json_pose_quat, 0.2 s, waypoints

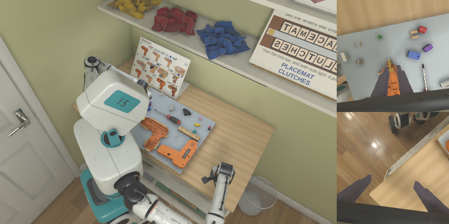R 439 -331 87, 0 0 -100, 42 91 0, 128. L 350 297 76, 0 0 -100, 92 38 0, 23. Base. Camera -38 -570 1342, 34 51 -79, 86 -51 4
{"right": {"position": [0.439, -0.331, 0.087], "rotation": [0.000, -0.217, -0.976, -0.001], "gripper": 0.128}, "left": {"position": [0.350, 0.297, 0.076], "rotation": [0.002, 0.555, 0.832, -0.001], "gripper": 0.023}, "base": [0.000, 0.000, 0.000]}

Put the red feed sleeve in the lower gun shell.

{"right": {"position": [0.440, -0.331, 0.087]}, "left": {"position": [0.368, 0.343, 0.080], "rotation": [-0.003, 0.611, 0.792, -0.002], "gripper": 0.038}}
